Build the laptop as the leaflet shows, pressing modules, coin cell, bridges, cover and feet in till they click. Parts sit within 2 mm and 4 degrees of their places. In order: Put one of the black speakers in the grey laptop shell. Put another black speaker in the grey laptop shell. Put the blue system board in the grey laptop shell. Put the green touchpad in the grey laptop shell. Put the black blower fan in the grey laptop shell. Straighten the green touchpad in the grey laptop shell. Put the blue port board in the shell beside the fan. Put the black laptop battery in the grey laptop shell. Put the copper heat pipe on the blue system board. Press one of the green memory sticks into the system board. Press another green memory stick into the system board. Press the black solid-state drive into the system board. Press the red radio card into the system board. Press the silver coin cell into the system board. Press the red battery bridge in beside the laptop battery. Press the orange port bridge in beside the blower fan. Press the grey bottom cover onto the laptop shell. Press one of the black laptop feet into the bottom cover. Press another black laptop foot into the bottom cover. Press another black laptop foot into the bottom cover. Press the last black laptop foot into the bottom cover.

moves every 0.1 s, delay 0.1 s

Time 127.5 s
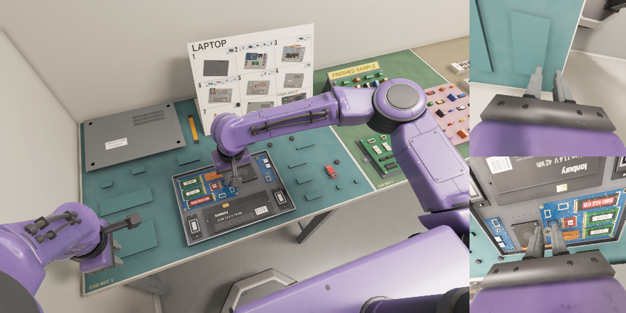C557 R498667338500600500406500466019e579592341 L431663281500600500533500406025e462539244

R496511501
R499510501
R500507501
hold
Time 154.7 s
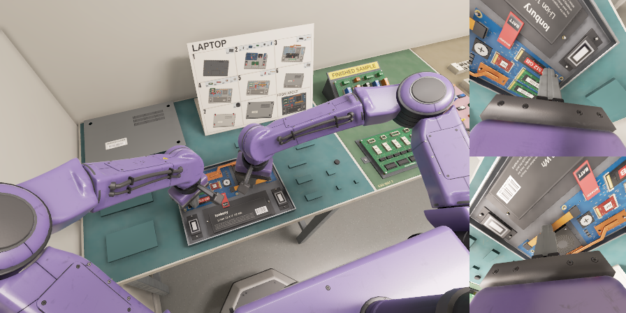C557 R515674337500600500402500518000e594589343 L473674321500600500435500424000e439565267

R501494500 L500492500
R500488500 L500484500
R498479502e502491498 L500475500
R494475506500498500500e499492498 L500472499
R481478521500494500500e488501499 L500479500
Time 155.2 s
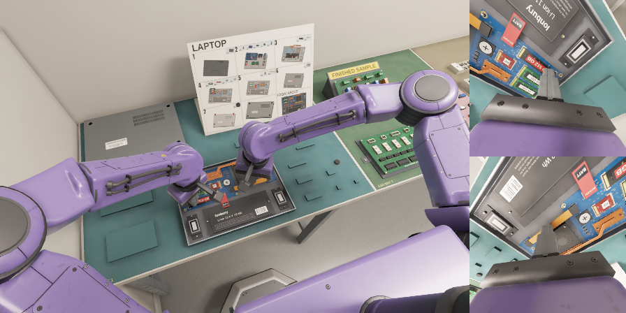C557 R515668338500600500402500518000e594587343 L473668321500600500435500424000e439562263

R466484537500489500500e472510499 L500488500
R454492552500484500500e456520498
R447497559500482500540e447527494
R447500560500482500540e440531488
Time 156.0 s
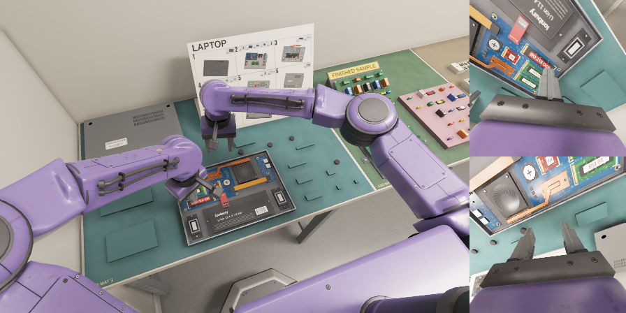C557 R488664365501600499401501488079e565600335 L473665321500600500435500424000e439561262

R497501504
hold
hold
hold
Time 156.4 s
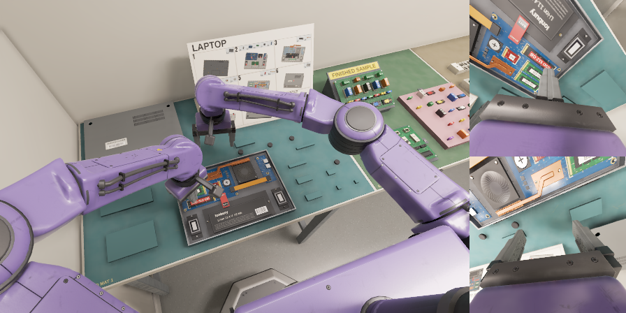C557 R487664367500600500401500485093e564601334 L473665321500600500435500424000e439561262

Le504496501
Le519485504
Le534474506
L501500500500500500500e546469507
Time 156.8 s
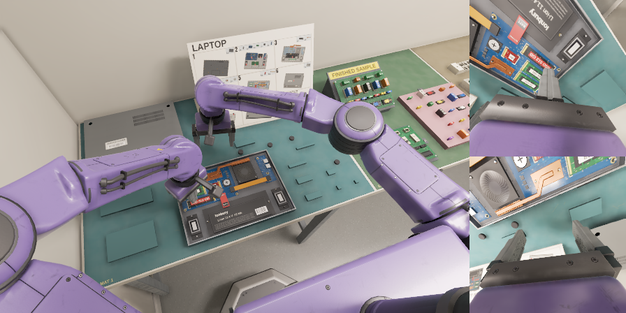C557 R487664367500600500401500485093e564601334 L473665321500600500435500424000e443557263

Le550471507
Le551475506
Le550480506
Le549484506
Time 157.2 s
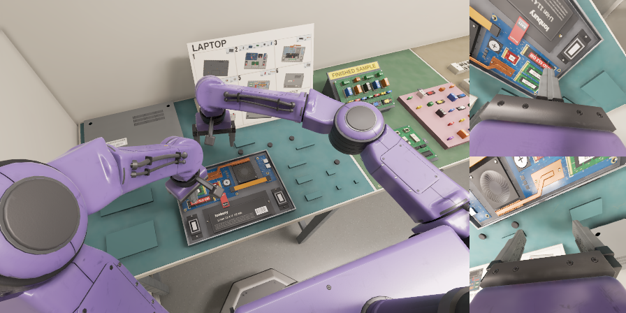C557 R487664367500600500401500485093e564601334 L473665321500600500435500424000e459548266

Le542489505
hold
hold
L499500500
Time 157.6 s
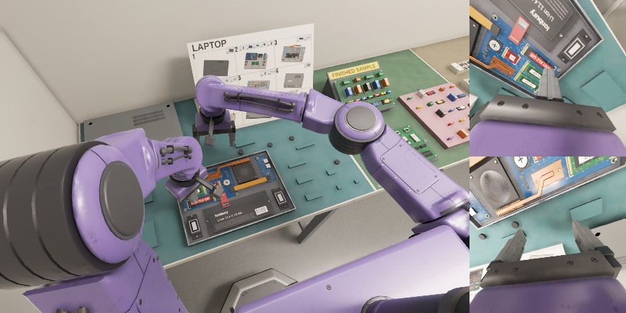C557 R487664367500600500401500485093e564601334 L473665321500600500435500424000e470545267

hold
hold
hold
B502500501
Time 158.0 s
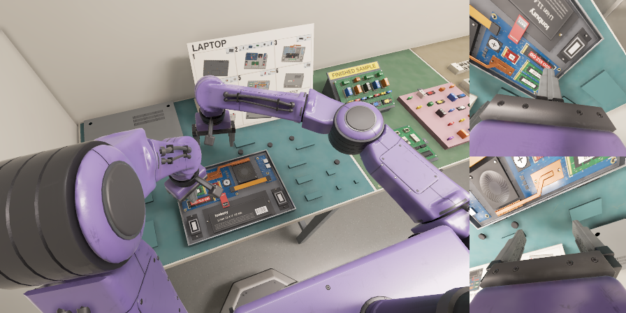C557 R487664367500600500401500485093e564601334 L473665321500600500435500424000e470545267

B510500506
B524500514
B539501525
R498503504 B551502534
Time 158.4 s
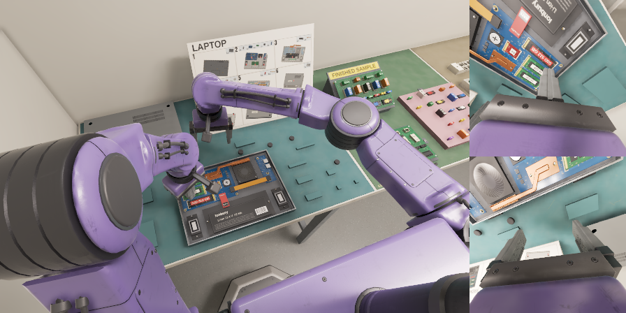C557 R481663372499600501402500482093e558601343 L468664326499600501437500422000e466545273

R497503503 L497502503 B559502538
B562502537
B561502537
B556502535
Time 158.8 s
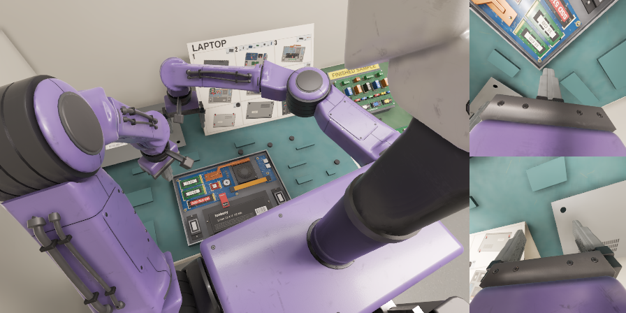C557 R454664389500600500404500471093e537601366 L447665342500600500447500415000e453545286

B547502529
B535501521
B520501511
R503497498 L503498498
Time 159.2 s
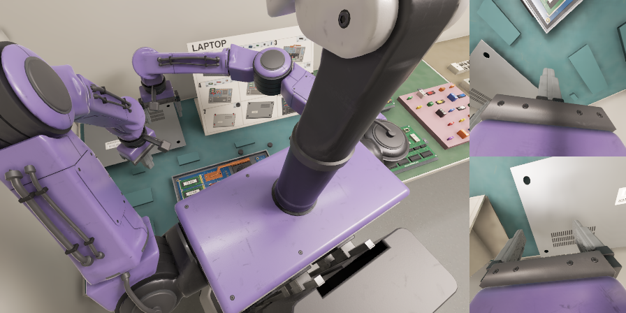C557 R441665396500600500406500466093e523601379 L436665348500600500452500413000e445545294

hold
hold
hold
hold
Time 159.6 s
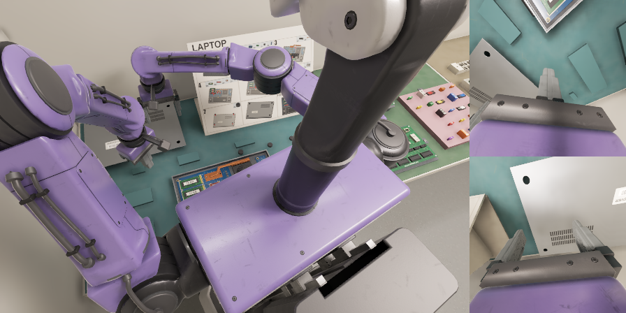C557 R442664395500600500406500466093e524601379 L437664347500600500451500413000e445545294

hold
hold
hold
hold
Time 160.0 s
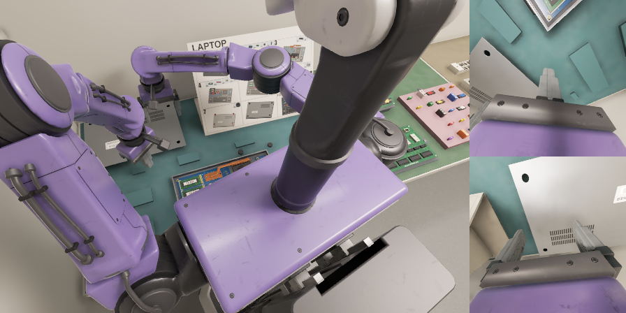C557 R442664396500600500406500466093e524601379 L437665348500600500451500413000e445545295

hold
hold
L495500503500502500540 B500500500
R500501499 L487500508500506500540
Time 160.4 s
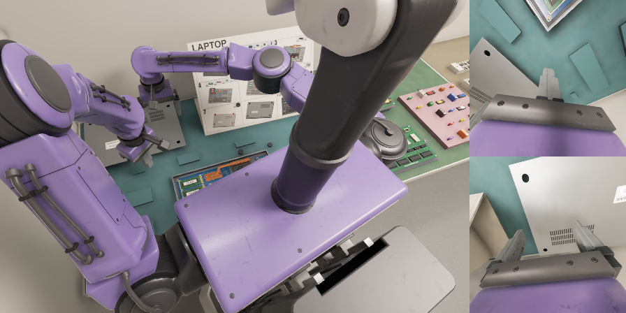C557 R442664396500600500406500466093e524601379 L437665348500600500451500413000e445545295

R500504498 L470500519500513500540
R499508498 L453500530500520500540
R499512499 L439500539500526500540
R499513500 L431500543500529500525
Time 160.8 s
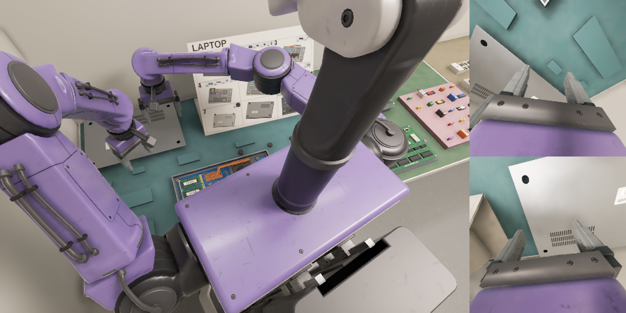C557 R442666395500600500406500466093e524602379 L424665356500600500435500424080e435551297

R500510500 L428500545500531500500
L428500545500531501500
L432501542500529501500
L440502538500526501500
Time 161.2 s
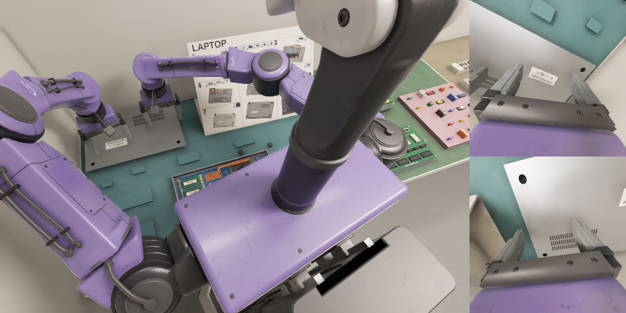C557 R442669395500600500406500466093e523603379 L400665369501600499413500451094e422566302

R500500500 L457505527501519500500
L474508517501511500500
L489509508501505501500e494516505
L497509504
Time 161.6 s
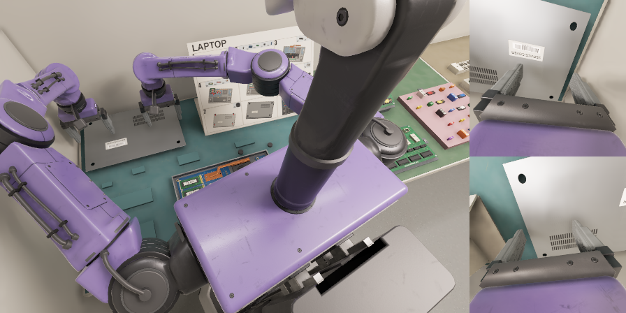C557 R441669395500600500406500466093e523603379 L388667376501600499406501466094e417576306

L500506502
hold
L500501500
hold
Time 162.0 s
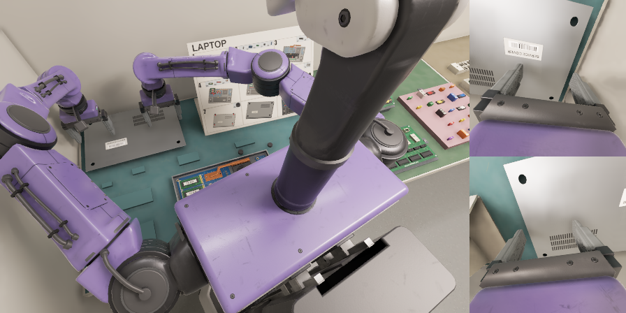C557 R441669395500600500406500466093e523603379 L388669376500600500406500466094e417578306

hold
R502502500499501502500 L498501498501500497500
R504504500498501505500 L497503497502500495500
R505508500498501506500 L496508496502500494500
R504510500498500505500 L497511497502500495500
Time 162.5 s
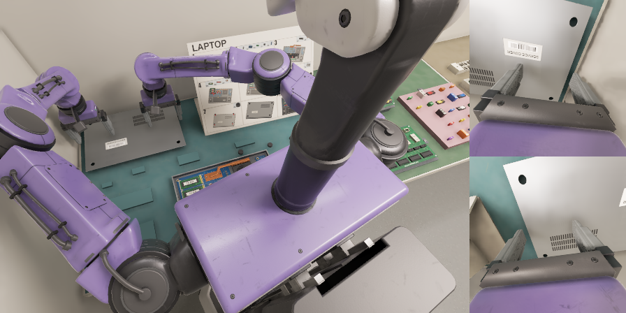C557 R442670395497600499406497467093e526603382 L388669376503600501406503467094e415579305

R502512499 L498512498
R500511500 L499511499
R498508499 L501508500
R497504499 L504504501
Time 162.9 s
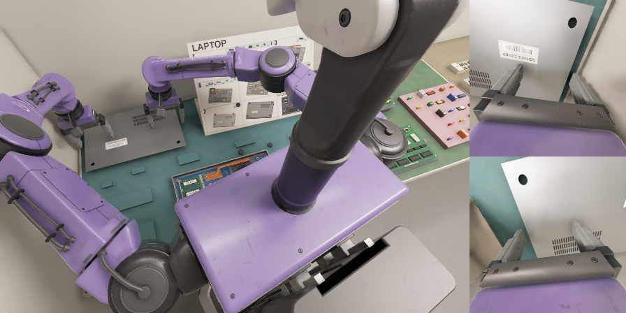C557 R443673395494600497406493467093e528604383 L387673375507600502406507467094e414581305

R495501498 L507501502
R494500497 L508500502
hold
R496500499 L504500501
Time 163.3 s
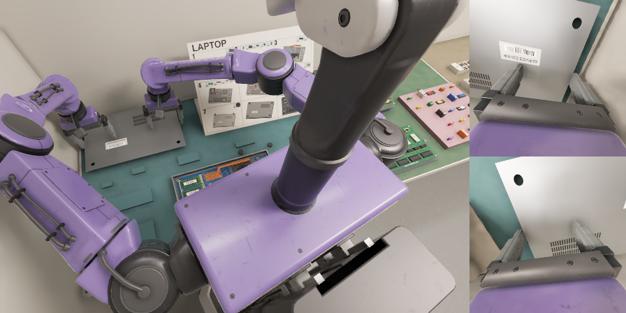C557 R441674395494600498406494467094e526605381 L388674375506600502406506466094e414581305

hold
hold
hold
R497495498 L504496502
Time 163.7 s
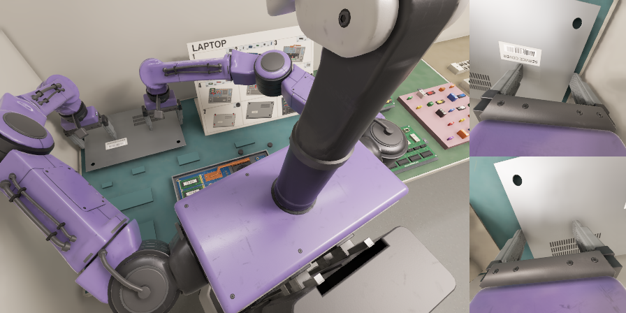C557 R441674395495600498406495467094e525605381 L388674375505600502406506466094e415581305

R497491498 L504491501
R497484498 L504484501
R497479498e502493501 L505479501
R497476497e502493501 L505477501
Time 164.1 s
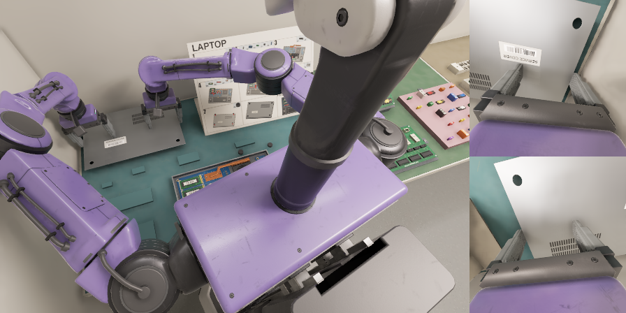C557 R441669395495600498406495467094e526603381 L388669375505600502406506466094e415579304

R497476497 L505477501
R497482498 L504483501
R497489498
L504495501
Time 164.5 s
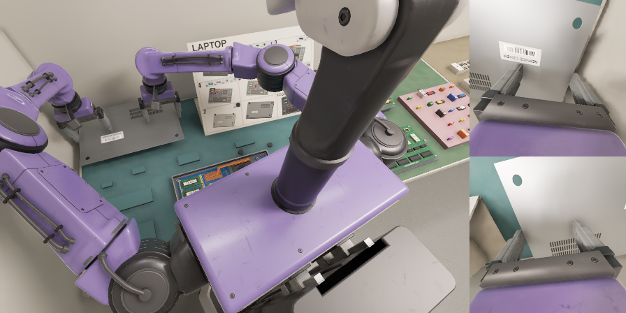C557 R441664395495600498406495467094e526601381 L388664375505600502406505466094e416576303

R497497498 L504498501501500498500
hold
hold
hold
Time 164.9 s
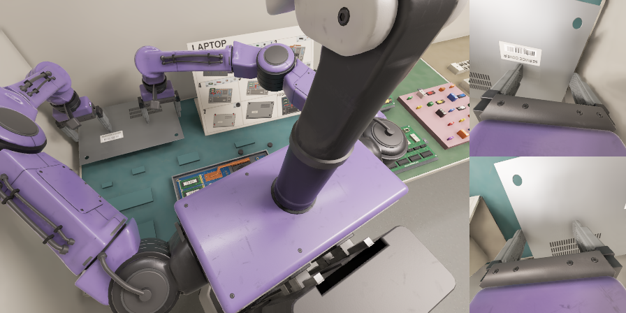C557 R441664395495600498406495467094e526601381 L388664375506600502406506466094e415576303

B496500500
B486500500
B471500500
B457500500
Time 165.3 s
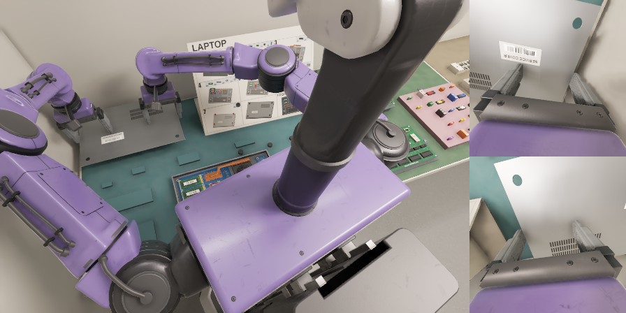C557 R445665390495600497406495467094e529601377 L392665370506600502406506466094e418576298

B446500501
B439500501
B437500500
L504500502 B441500500
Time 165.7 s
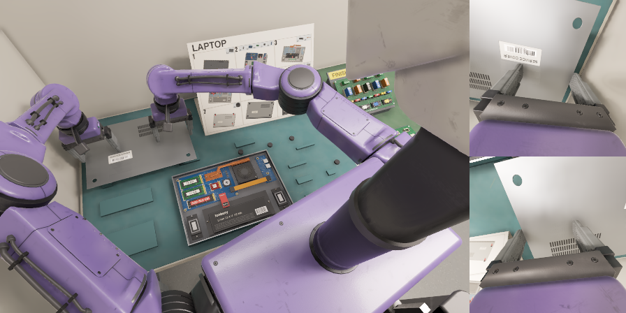C557 R458664367495600498406494467094e541601356 L405664347506600503406506466094e430576278

B449500500
B460500500
B474500500
hold
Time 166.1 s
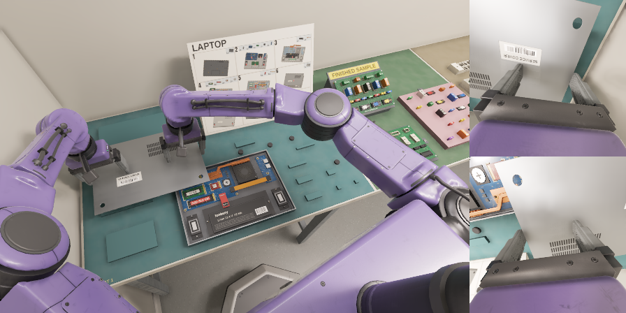C557 R466664354495600498406494467094e550601341 L413663335505600503406506466094e439576263

hold
hold
L504501503
hold
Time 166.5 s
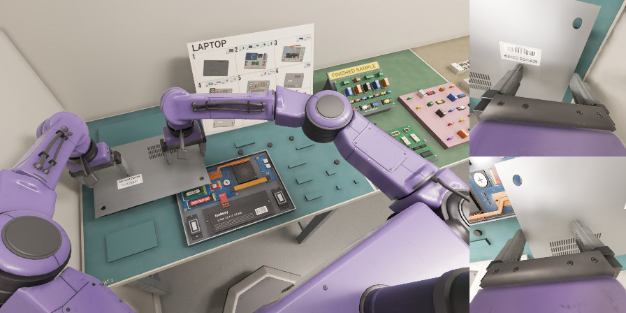C557 R465665355495600498406495467094e550601341 L412664336506600502406506466094e439576263

hold
hold
hold
hold
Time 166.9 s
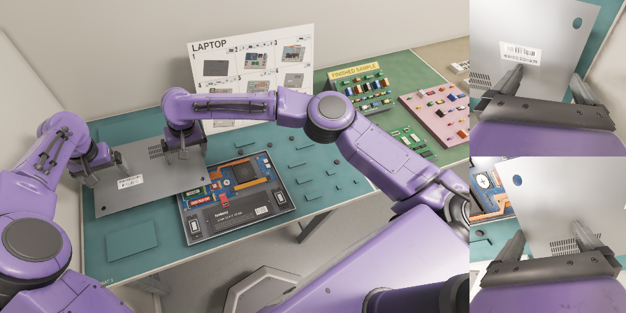C557 R465664355495600498406495467094e550601341 L412664335506600502406506466094e439576263

hold
hold
hold
hold
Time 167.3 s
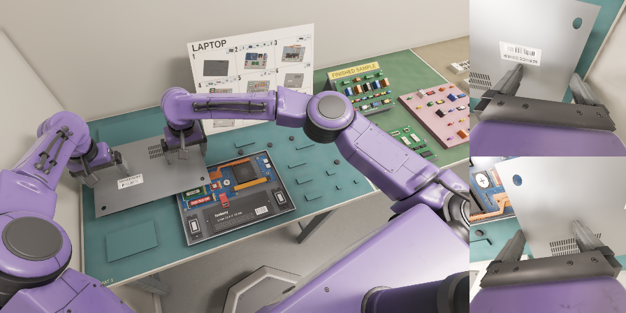C557 R465664355495600498406495467094e550601341 L412664335506600503406506466094e439576263

R501499496 L508500500
R507498493 L515499497
R522498487 L530499490
R538497481 L546498484
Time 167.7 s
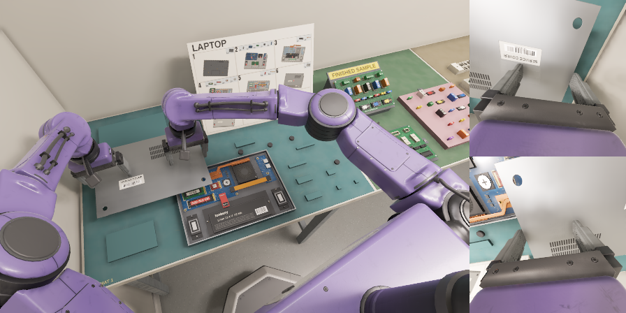C557 R470664353495600498406495467094e554599344 L417664334506600503406506466094e440574262

R553498475e557483529 L560498478
R561498471e562483526 L569498475
R564498469e563485521 L572499473
R565498469e561485515 L573499472
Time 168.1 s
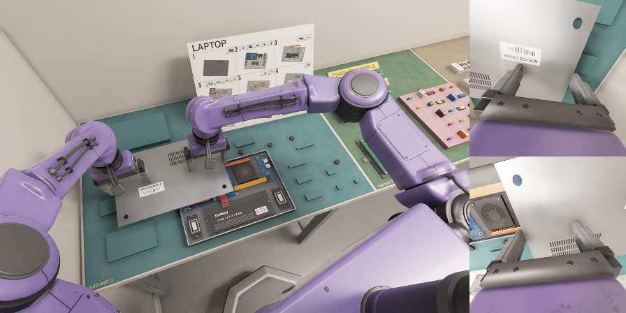C557 R490664346495600499406494467094e572593353 L437664327505600503406505466094e445563257

R565498469e561488511 L572499472
R563499470e559492507 L571500473
R554501473 L562503477
R542505479 L550506482
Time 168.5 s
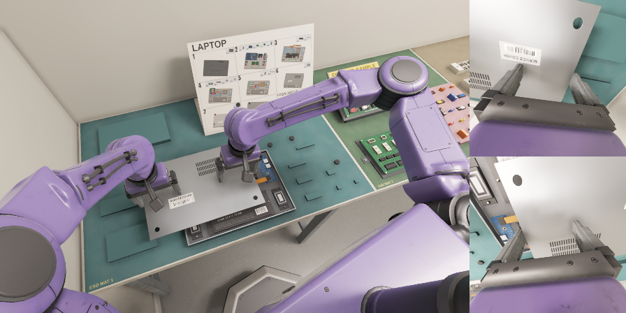C557 R509664339494600498406494467094e592590357 L456664320505600503406505466094e453554255

R525508486 L533509489
R511509492 L519510494
R501507496 L509508499
L506504500
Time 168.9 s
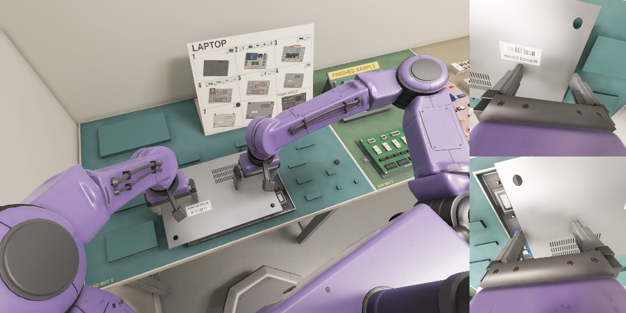C557 R516668336495600498406495467094e597590357 L463668317505600502406506466094e457552257

L505501501
hold
hold
hold
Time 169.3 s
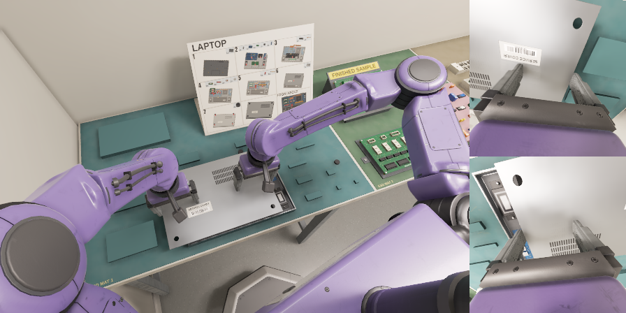C557 R517668336495600498406495467094e597590357 L463668317505600502406506466094e457553257

R500498500 L508499503
R505498501 L513500504
R512499503 L520500506
R517501505e521505499 L525502507
R521503505e526508499 L529503508
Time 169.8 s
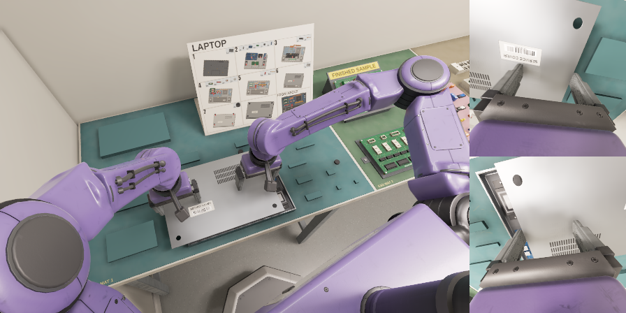C557 R519668337495600498406495467094e601590357 L466668318505600502406506466094e459553259

R521505505 L529505508
R516504504 L524505507
R509504503 L517505505
R503504501 L511505503
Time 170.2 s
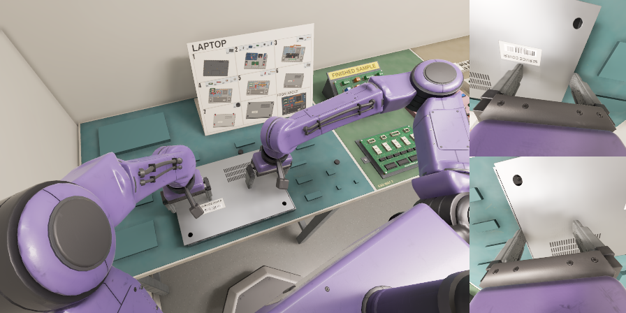C557 R527670339495600498406495467094e609593357 L474670320505600502406505466094e462553263

R499505499 L507506502
R497505499 L505506501
R497504499 L505505501
R498502499 L503503501
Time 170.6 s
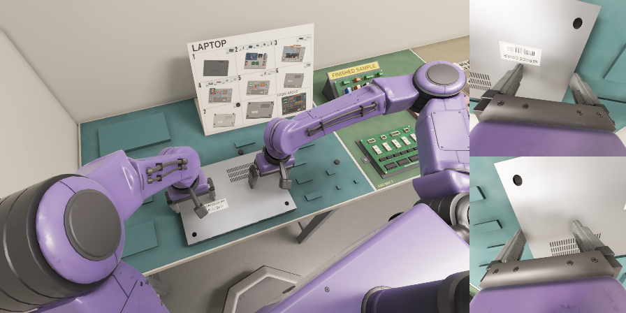C557 R527672339495600498406495467094e609593357 L474672320505600502406506466094e463554264

R500501499 L501501500
R503500500 L499501499e491504497
R505501501 L497501499
R505502502 L497503498
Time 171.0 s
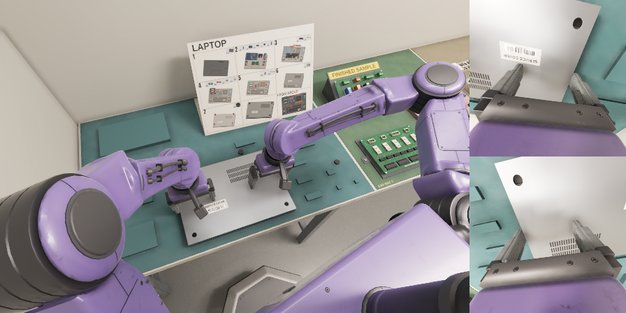C557 R528672340494600498406494467093e610594357 L474672320506600503406507466094e461554264

R503505501 L497506499
R501507500 L498508499
R500509500 L499508500
R500510500 L499509500
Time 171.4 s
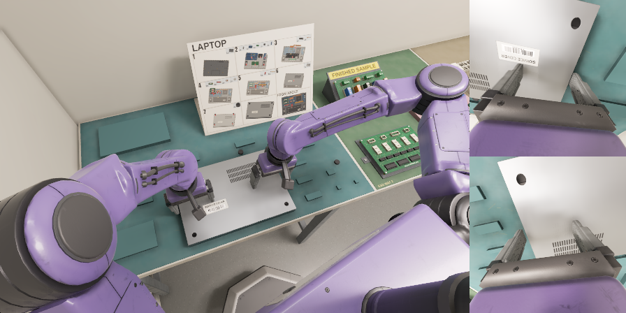C557 R529673340493600498406492467093e612595357 L474673320507600503406508467094e460555264

R500510500 L499510500
hold
L499508500
R501505500500500497500 L499505500
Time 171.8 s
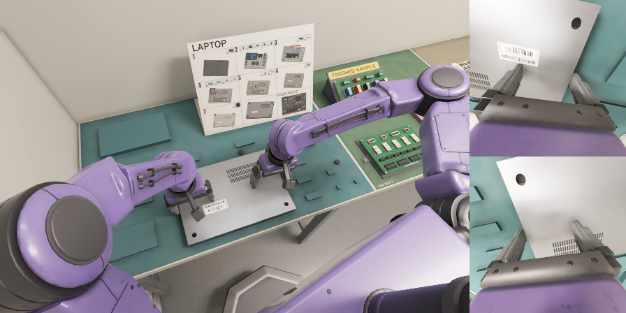C557 R529673340491600497406490467093e612595357 L474673320509600504406510466094e458556264

R501502500 L499502500
R500500500 L499500500
R500499500 L499499500
hold
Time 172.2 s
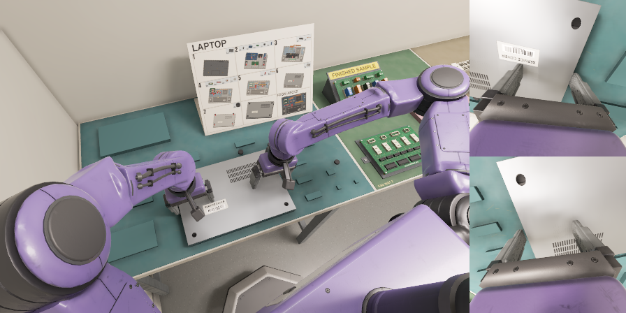C557 R529673340492600497406491467093e612595357 L474673320508600503406509466094e459556263

hold
hold
R500495500 L500495500
R501490500e502498499 L500489500
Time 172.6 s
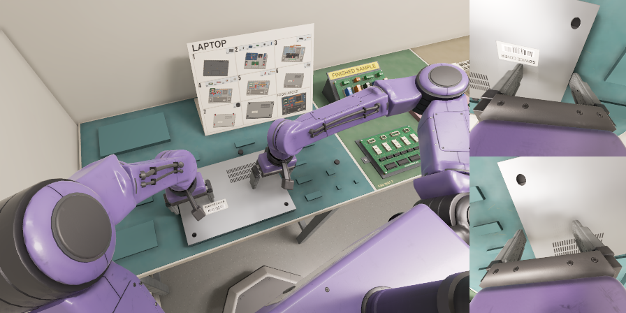C557 R529673340493600497406493467093e611594357 L473673320507600503406508466094e460555263

R501483500e505495498 L501482501
R505480501500499500500e510495497 L503479503
R518484505501496500500e521496493 L512484514
R534490510501492499500e536504489 L522490528499500501500
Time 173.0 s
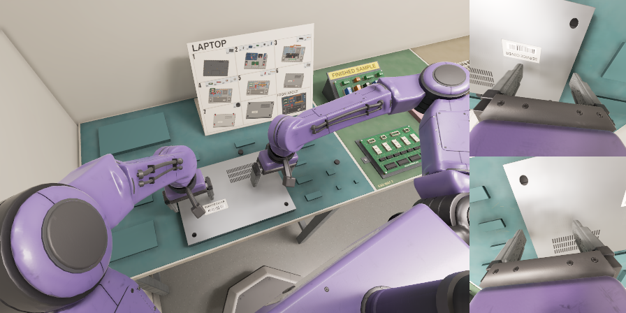C557 R530668340494600497406493467093e614592356 L474668321507600503406507466094e461553261

R554497517501487498500e555510480 L534497545499500502500
R569499522501483498460e567518470 L544499557499500503460
R578501524501480498460e575523459 L550500564499500503460
R582501524501479497460e572528451 L553500566499500503460
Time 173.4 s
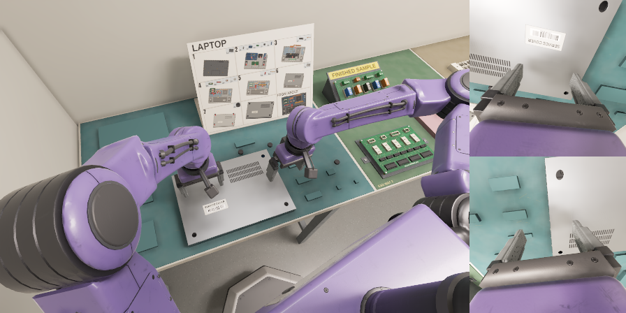C557 R550666348495600498413495451053e635597348 L486666338504600501406504466054e470558273

R582500524502479497475 L553500566499500502474
R581501523502479496500 L552501565500500502500e535552541
R576503522501481497500 L546504559500500502500e527558536
R567507519501483497500 L538508549e521559530
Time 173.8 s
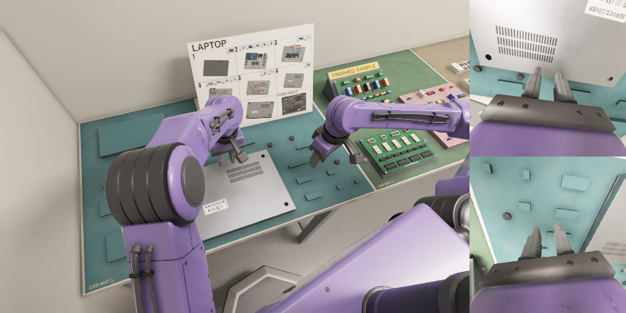C557 R576666356498600500427498432028e656607330 L502666360501600499406501467028e482574288

R548511513501488497500 L524512533e514547520
R528514508 L512515518501500501500e507533512
R512515503500497498500 L504514507e500519505
R504513501 L500513502e497512503
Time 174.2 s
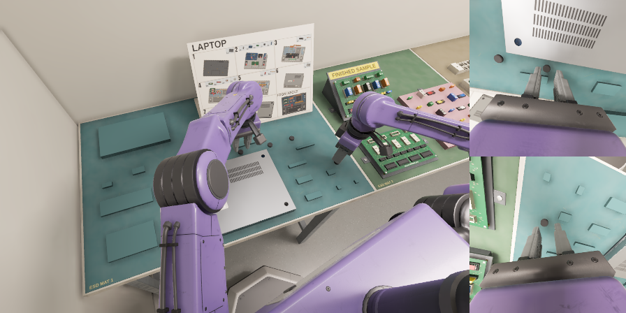C557 R588670361499600500435500424028e662612321 L508670369500600499406500467028e485587293

R501509500
R500505500
hold
hold
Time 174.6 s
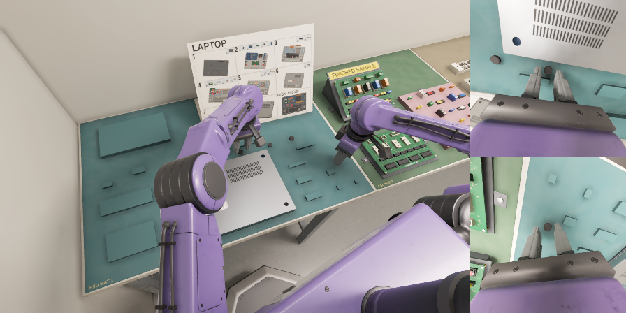C557 R588673361500600500435500424028e662612321 L508672369500600500406500467028e485589294

R500500500
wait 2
L499502500
L499503500e496504500
L499508499e495507501
